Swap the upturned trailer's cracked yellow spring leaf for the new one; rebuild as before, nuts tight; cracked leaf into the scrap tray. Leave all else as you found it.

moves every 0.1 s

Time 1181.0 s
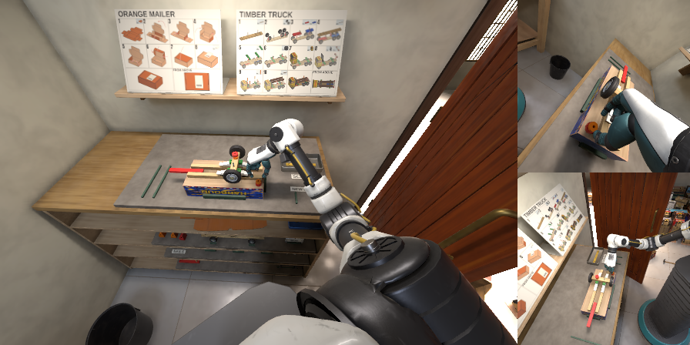C546 R501636376500600500400500504019t515523624i515570626m506543574r490540566l479539560e558615311 E467546

R500507499
hold
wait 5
R500499500
hold
hold
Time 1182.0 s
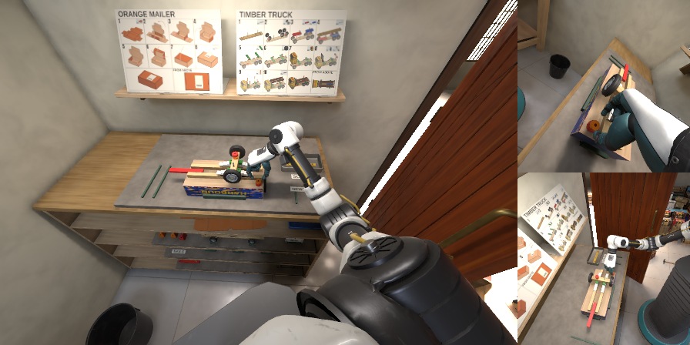C546 R501638376500600500400500505019t515523624i515570626m506543574r490540566l479539560e558615310 E467546

hold
R499504499
R499510499
R500514499
R500513499t501506500i500494499
R500508499t501510500
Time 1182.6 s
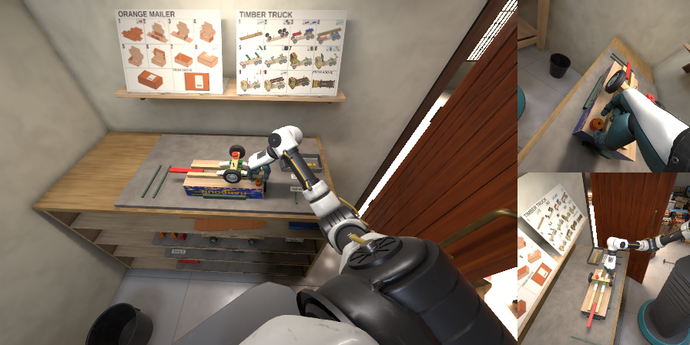C546 R502643377500600500400500505018t515523624i515570626m506543574r490540566l479539560e557617309 E467546

Rt500504500i500495500
Rt500504500i500496500
R499498498t500498500i500496500
Rt500501499i500498499
Rt500506498i500495498m500500499r500500498l500501499
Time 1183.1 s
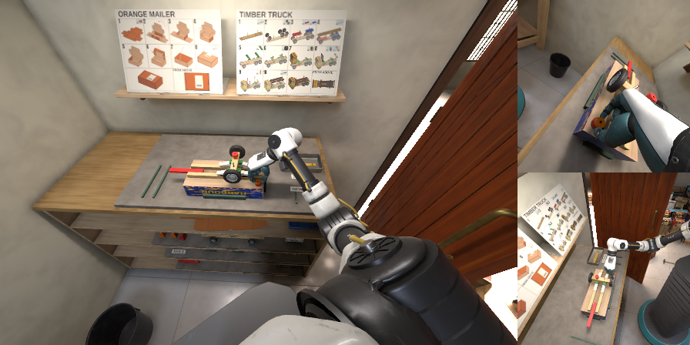C546 R501644376500600500400500505010t515529624i515563625m506543574r490540566l479539560e557617309 E467546

Rt501511497i501492497m500500497r500500497l500500497
Rt501511497i502491497r500500497l501500497
Rm500500497r500500497l501500497
Ri501492498m500500497r500500497
Rm500500497r500500497l500500498
